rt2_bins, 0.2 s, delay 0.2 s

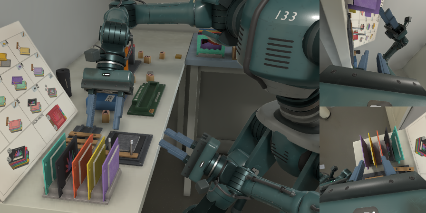R 496 -75 132, 35 45 -82, 79 -61 0, 49. L 335 -64 57, 58 -74 35, -32 19 93, 24. Base. Camera 753 637 517, -45 -79 -42, -87 48 2

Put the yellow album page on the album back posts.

0 128 128 128 128 128 128 208 128 128 128 128 128 128 199 128 128 128
